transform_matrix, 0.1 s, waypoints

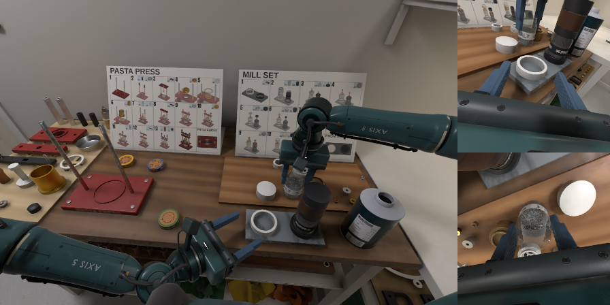R 438 -302 67, 0 0 -100, 46 89 0, 52. L 340 -121 55, 34 -92 -18, -94 -35 1, 72. Base. Camera 112 -22 493, 74 -20 -64, -26 -97 0
right matrix: -0.890 0.455 -0.003 0.438 0.455 0.890 -0.004 -0.302 0.001 -0.005 -1.000 0.067; gripper: 0.052
left matrix: 0.068 -0.937 0.343 0.340 -0.165 -0.349 -0.922 -0.121 0.984 0.006 -0.179 0.055; gripper: 0.072
base: 0.000 0.000 0.000

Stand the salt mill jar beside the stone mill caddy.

right matrix: -0.889 0.458 -0.001 0.438 0.458 0.889 -0.004 -0.302 0.000 -0.004 -1.000 0.087; gripper: 0.042
left matrix: 0.070 -0.933 0.352 0.341 -0.164 -0.359 -0.919 -0.121 0.984 0.007 -0.178 0.055
base: 0.000 -0.001 0.000
